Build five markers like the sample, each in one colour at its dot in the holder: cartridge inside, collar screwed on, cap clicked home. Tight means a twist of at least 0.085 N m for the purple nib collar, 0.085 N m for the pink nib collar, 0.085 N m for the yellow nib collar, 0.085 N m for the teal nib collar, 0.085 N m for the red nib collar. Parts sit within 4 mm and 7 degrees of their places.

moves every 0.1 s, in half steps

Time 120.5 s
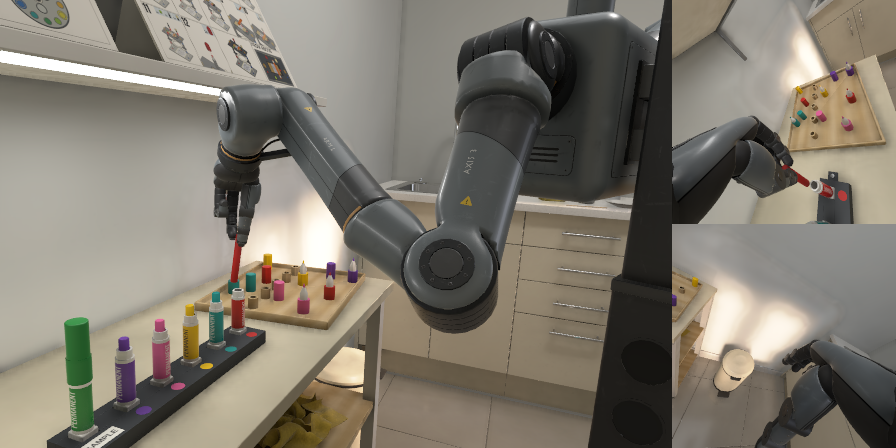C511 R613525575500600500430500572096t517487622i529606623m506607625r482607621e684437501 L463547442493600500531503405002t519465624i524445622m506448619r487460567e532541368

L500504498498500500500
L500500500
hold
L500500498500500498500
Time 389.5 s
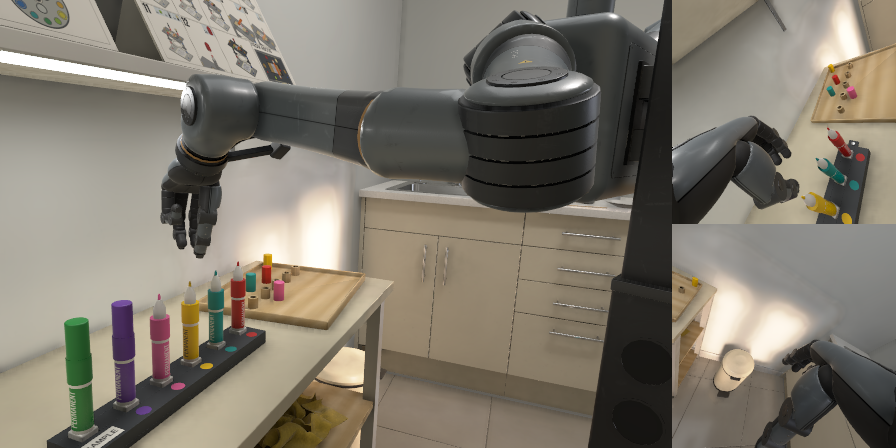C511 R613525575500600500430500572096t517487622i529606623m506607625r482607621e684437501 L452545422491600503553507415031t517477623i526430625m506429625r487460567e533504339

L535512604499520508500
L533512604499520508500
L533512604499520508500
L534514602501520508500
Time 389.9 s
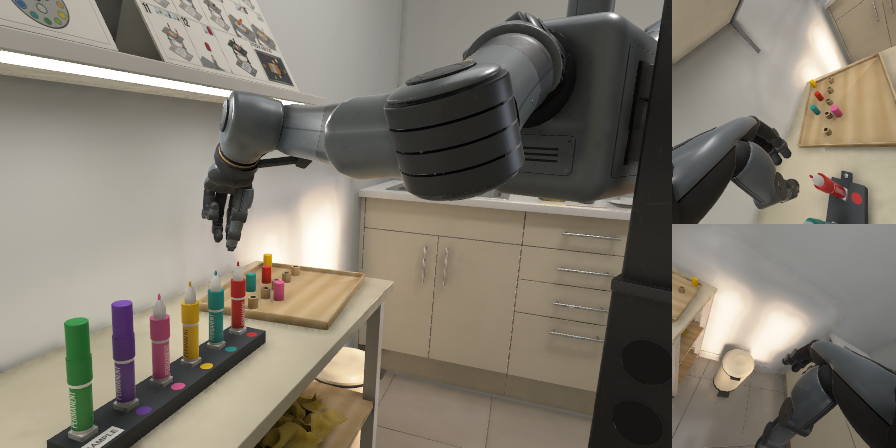C511 R613525575500600500430500572096t517487622i529606623m506607625r482607621e684436501 L459548445486599503539508408031t517477623i526430625m506429625r487460567e521504345

L534514602501520508500
L532512602501520508500
L531512604501518508500
L531514604502518506500
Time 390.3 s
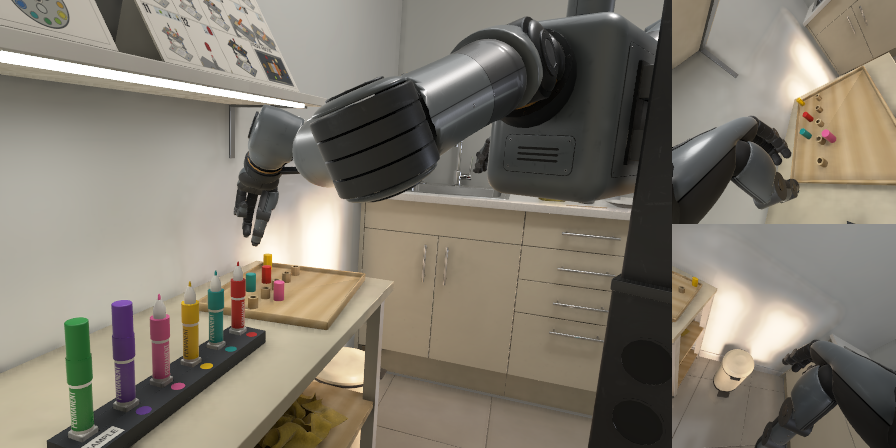C511 R613525575500600500430500572096t517487622i529606623m506607625r482607621e684436501 L467551468481598505524510404031t517477623i526430625m506429625r487460567e507507356

L531520604502516506500
L530528600502514504500
L529540586502510504500
L524552568502508502500
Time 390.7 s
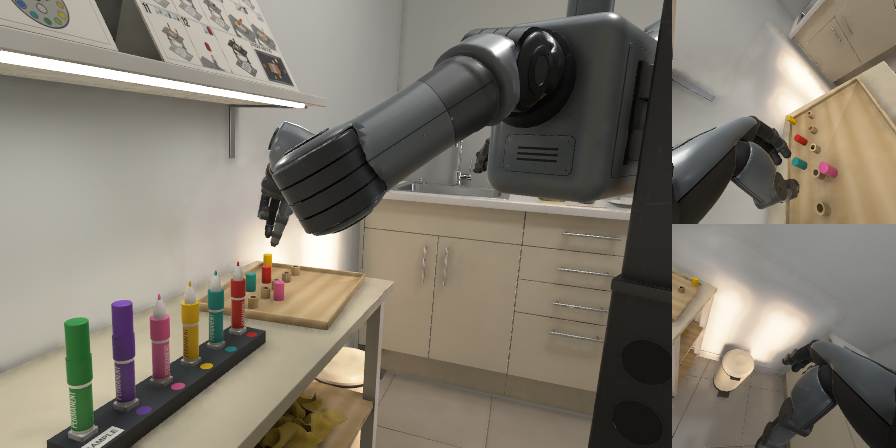C511 R613525575500600500430500572096t517487622i529606623m506607625r482607621e684436501 L473557489477597507514511402031t517477623i526430625m506429625r487460567e499519373

L514562539
L505566516502502500500
L500556504
L500542498
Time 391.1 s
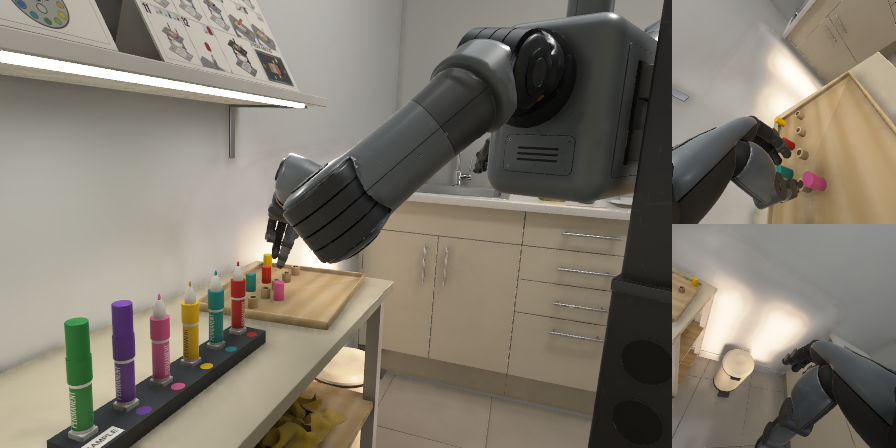C511 R613525575500600500430500572096t517487622i529606623m506607625r482607621e685436501 L475570495477597509512512401031t517477623i526430625m506429625r487460567e501526378

L500522498
L500508500
hold
hold
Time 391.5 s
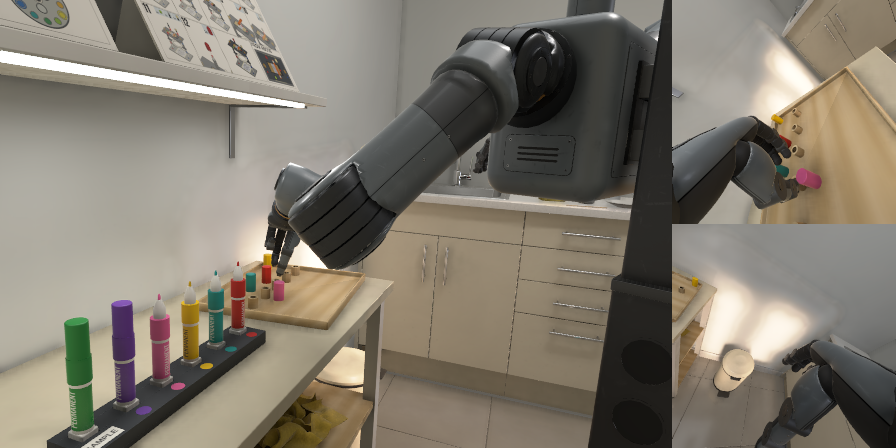C511 R613525575500600500430500572096t517487622i529606623m506607625r482607621e684436501 L475573494477597509512512401031t517477623i526430625m506429625r487460567e502527378

L500512500
L500526500
L500536500502500502500
L500540500
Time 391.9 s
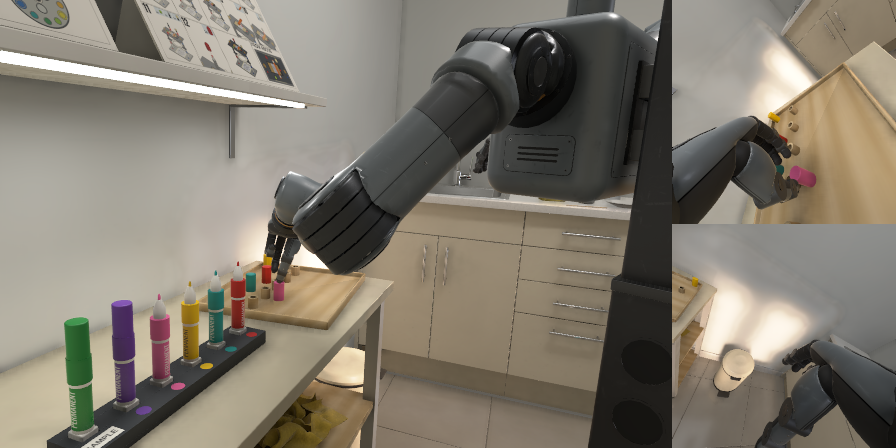C511 R613525575500600500430500572096t517487622i529606623m506607625r482607621e685437501 L475578495477597509512512401031t517477623i526430625m506429625r487460567e504529378

L502536498
L500528498
L500516500
hold
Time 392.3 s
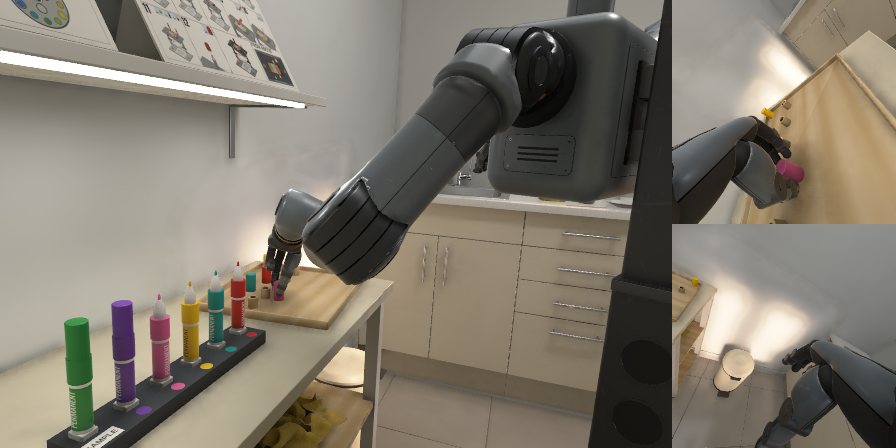C511 R613525575500600500430500572096t517487622i529606623m506607625r482607621e685437501 L475584494477597510512513402031t517477623i526430625m506429625r487460567e506532379

hold
Lt500498500i500503500m500503500
L500500500498498498500t500492500i499505500m500506500
Lt500490500i499505500
L500500500500500500500t500496500i499506500m500506500
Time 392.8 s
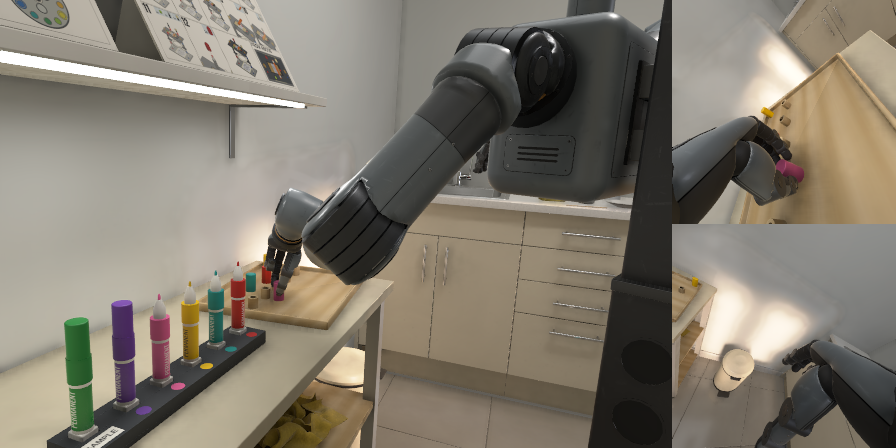C511 R613525575500600500430500572096t517487622i529606623m506607625r482607621e685436501 L475584494477597509513512402020t517470623i525434625m506434625r487460567e506532379

Lt500497500i499506500m500506500
Lt500495498i500503499m500504498
Lt502481494i499507497m500507496r500500497
L500498500t503471488i499512495m500511494
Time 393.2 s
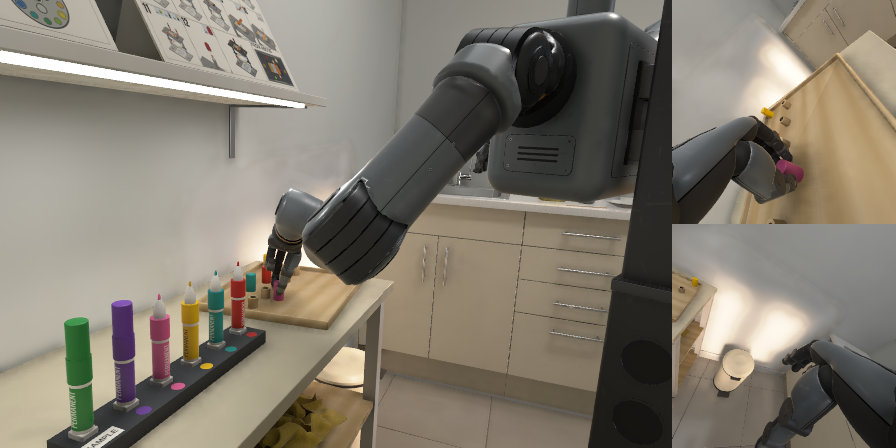C511 R613525575500600500430500572096t517487622i529606623m506607625r482607621e685436501 L475584494477597509513512402015t517469623i525437624m506437624r487460566e506532379

L500482500t503474490r500500497
L498462498t503474489i499514495m500513494r500500497
L495446490r500500497
L485440477500498500500i499513495r500500497
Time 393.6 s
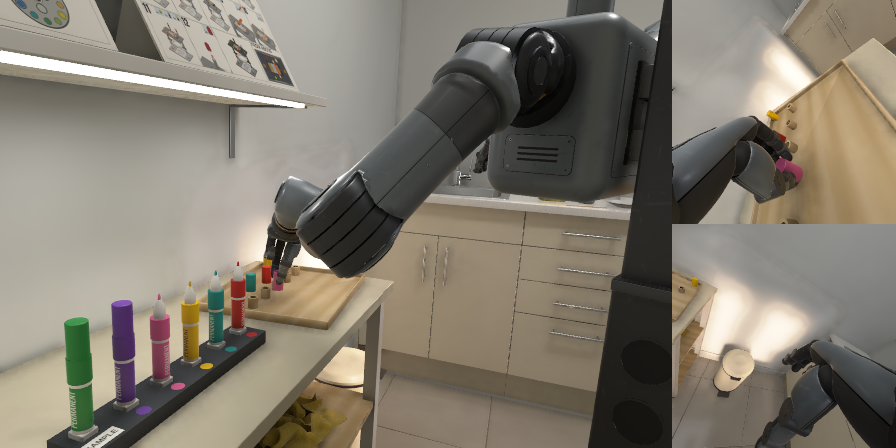C511 R613525575500600500430500572096t517487622i529606623m506607625r482607621e685436501 L475579494477597509512512402013t517467623i525437624m506437624r487460562e504529377

L473442456500496500500t503476490m500512494r500500497
L462448435500494500500
L457456421500490500500t503477491i499512496m500511495r500499498
L455466415498488498500
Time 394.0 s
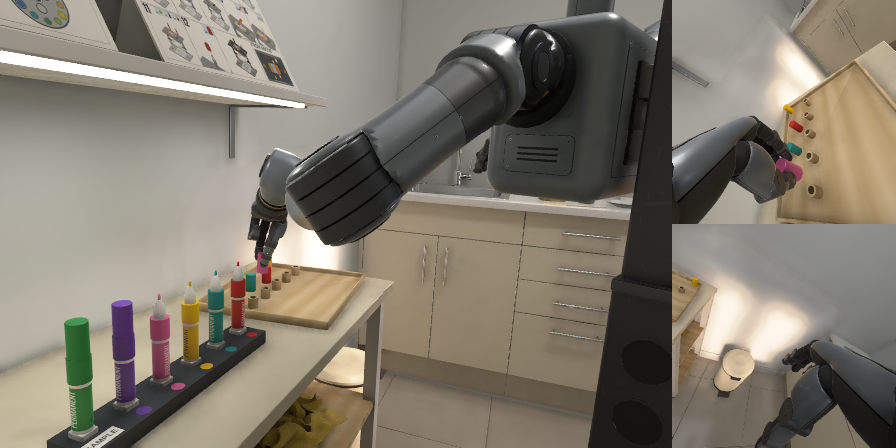C511 R613525575500600500430500572096t517487622i529606623m506607625r482607621e685437501 L467565480476597508517513402013t517467623i525437624m506437624r487460559e503517366

L456470411498488498500
L460472411500488500500r500499499
L464474409500486502500
L466474408498484500500e541450449
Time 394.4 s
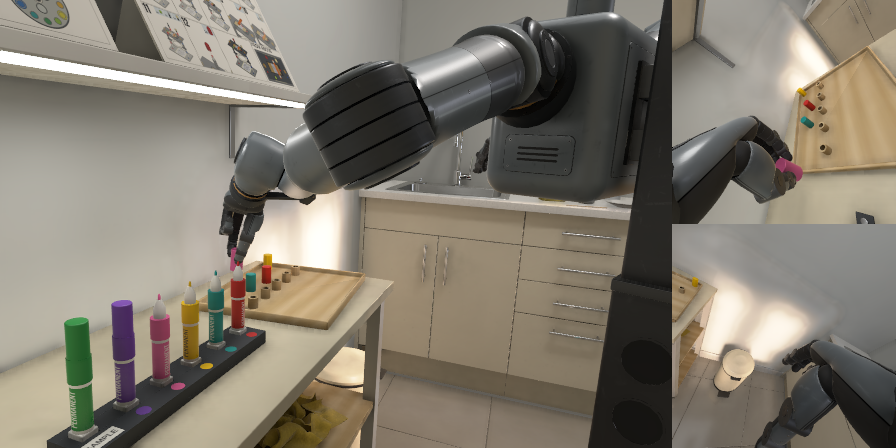C511 R613525575500600500430500572096t517487622i529606623m506607625r482607621e685437501 L458559461476597506527513404013t517467623i525437624m506437624r487458557e508502352

L466474406498484500500
L470474406500484500500
L474476404500484500500
L476476402498484500500
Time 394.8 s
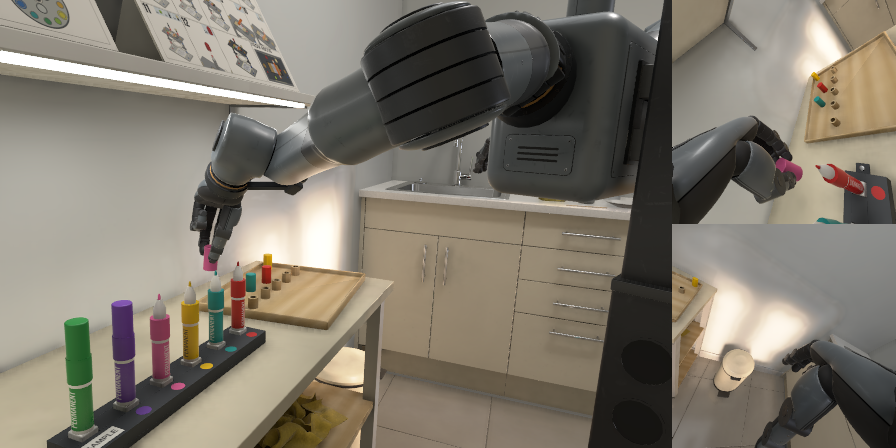C511 R613525575500600500430500572096t517487622i529606623m506607625r482607621e685436501 L452554443476597504536513408013t517467623i525437624m506437624r487458557e520494342

L478474400498486502500e568502468
L482474399498486502500e576534477
L486476399498486500500e577556487
L490478399498488498500e574566497
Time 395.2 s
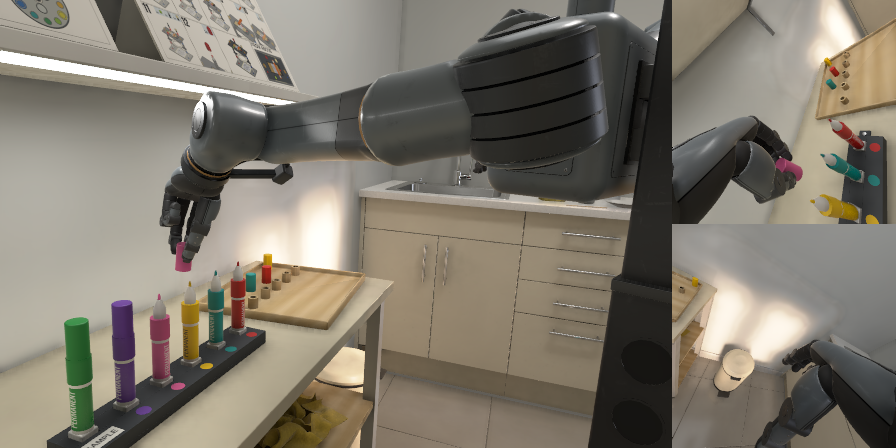C511 R613525575500600500430500572096t517487622i529606623m506607625r482607621e685436501 L447547418475597501547513413013t517467623i525437624m506437624r487458557e536499337

L494486405498490498500t502478491r500499499e564564506
L495496418498492500500e551556511
L498508442498494500500e534536508
L498516466
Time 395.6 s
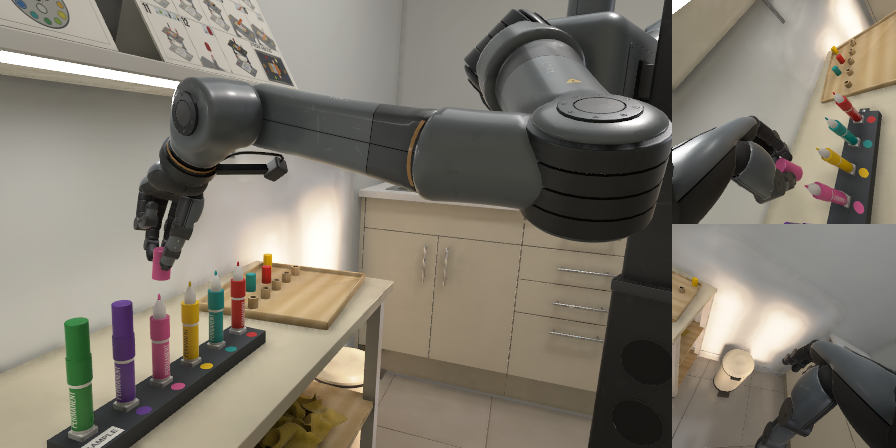C511 R613525575500600500430500572096t517487622i529606623m506607625r482607621e684437501 L446545402475597499552512415013t517467623i525437624m506437624r486457556e547510338

L499512486
L500506496
hold
hold
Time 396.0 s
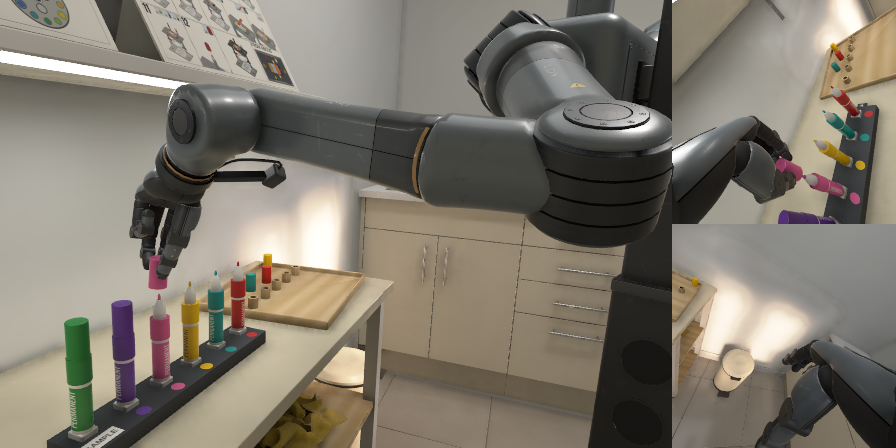C511 R613525575500600500430500572096t517487622i529606623m506607625r482607621e685437501 L446547399475597498552512416013t517467623i525437624m506437624r486457556e548510338

L500506498500500498500
L500510498502500494500
L498516498503500492500
L498520498503500490500
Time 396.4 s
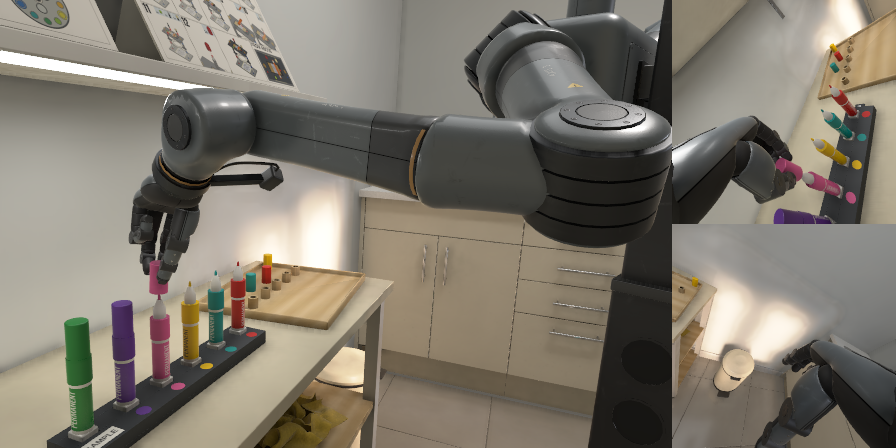C511 R613525575500600500430500572096t517487622i529606623m506607625r482607621e685437501 L446550399479598499553511416013t517467623i525437624m506437624r486457556e547510338

L498526498
L500528500
L502526500
L500522500
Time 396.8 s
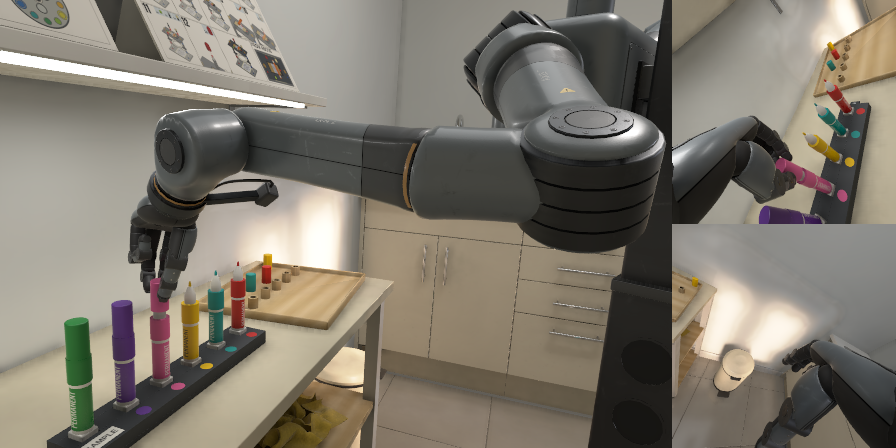C511 R613525575500600500430500572096t517487622i529606623m506607625r482607621e685437501 L446555399481598500553510416013t517467623i525437624m506437624r486457556e546512339

L500520500
L500520500
L502518500
L502522498t502476491i499513496m500511496
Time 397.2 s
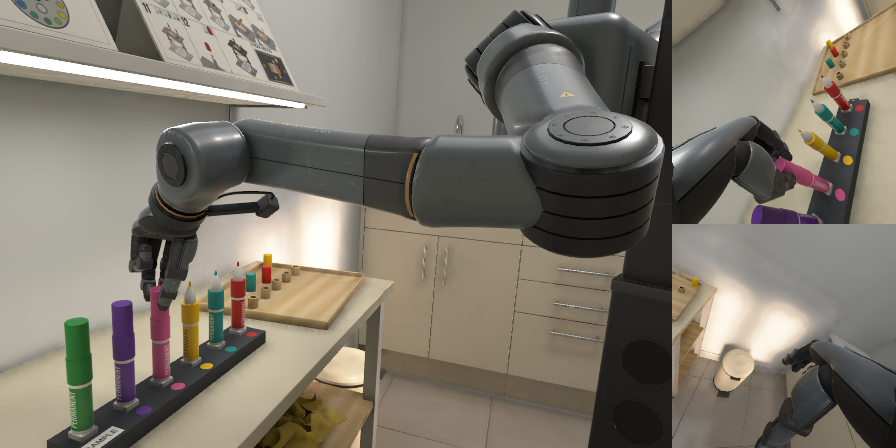C511 R613525575500600500430500572096t517487622i529606623m506607625r482607621e685437501 L446558399480598500553510416013t517467622i525437624m506437624r486457556e547512339

Lt503475490
L498518498i499514495m500512495
L498512498500500496500
L498504498
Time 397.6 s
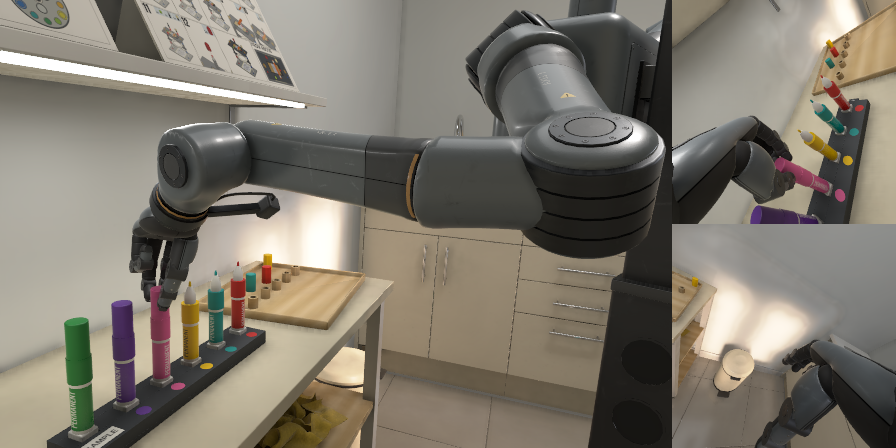C511 R613525575500600500430500572096t517487622i529606623m506607625r482607621e685437501 L446558399481598500553511416013t516466622i525437624m506437624r486457556e546513340

L500496498
L500490498
L500490500
hold
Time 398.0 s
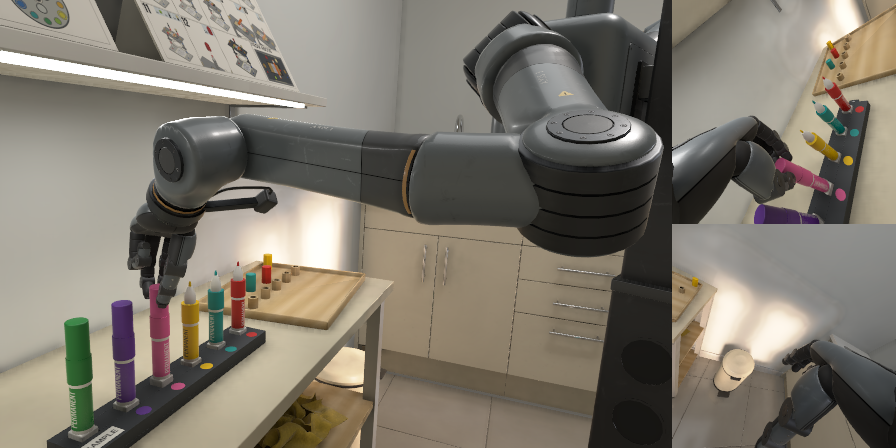C511 R613525575500600500430500572096t517487622i529606623m506607625r482607621e685437501 L446557398482598500553510416013t516467622i525437624m506437624r486457556e546512339

hold
hold
hold
L500504498
L500508498
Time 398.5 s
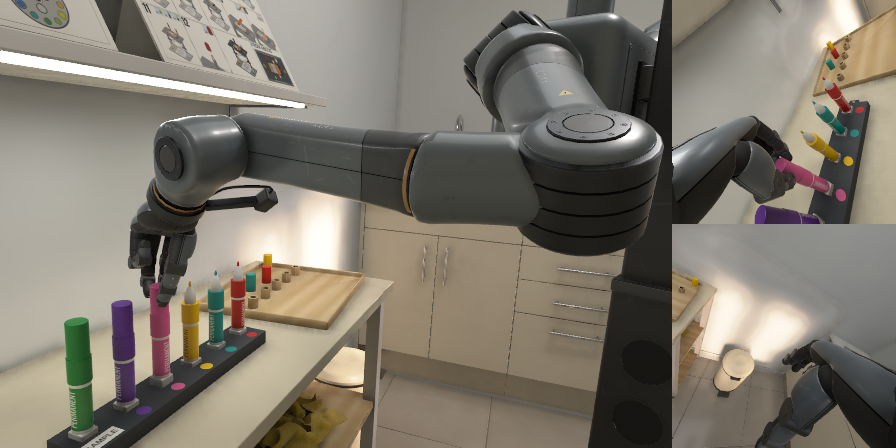C511 R613525575500600500430500572096t517487622i529606623m506607625r482607621e685437501 L446557399482598500553510416013t516467622i525437624m506437624r486457556e546512339

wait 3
Lt502487496i500507498m500506498
L500502500t501500500i500501500m500501500
Lt500501500i500499500m500499500
L500500500t500501500i500498500m500498500
L500498500t499501500i500498500m500498500
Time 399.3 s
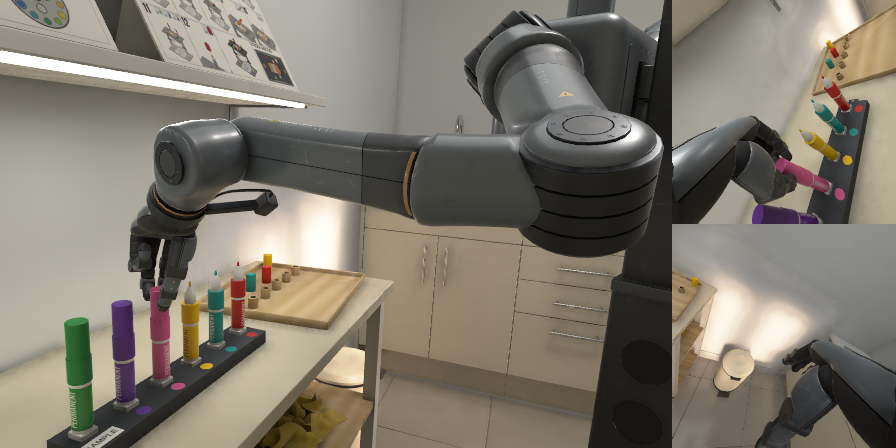C511 R613525575500600500430500572096t517487622i529606623m506607625r482607621e685437501 L446558398482598500553510416018t517469623i525435624m506435624r486457556e546512339

L500494500t500502500i500498500m500497500
L500480500t500507500i501494500m500494500r500501504
L500462502m500495500r500501505
L501448508i500497500m500498500r500501505
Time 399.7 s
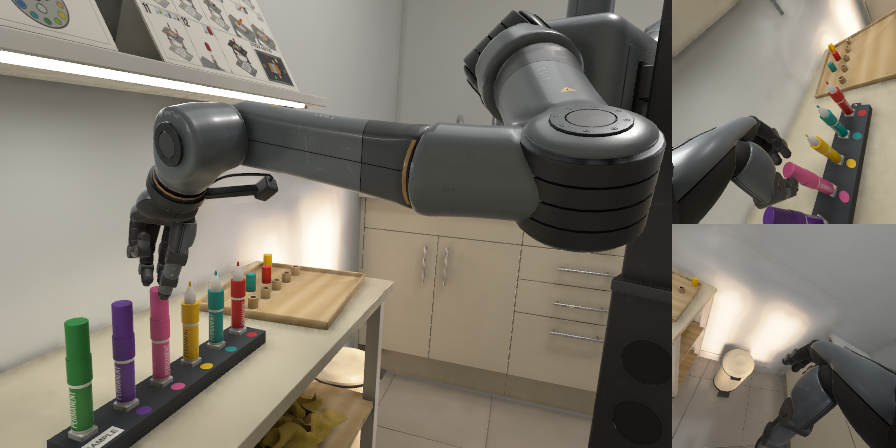C511 R613525575500600500430500572096t517487622i529606623m506607625r482607621e685437501 L446552399482598500553510416030t517475623i526429624m506429624r487458560e546511339

L503444516r500501505
L504456536r500501505
L504472560500498500500r500501504
L507490585
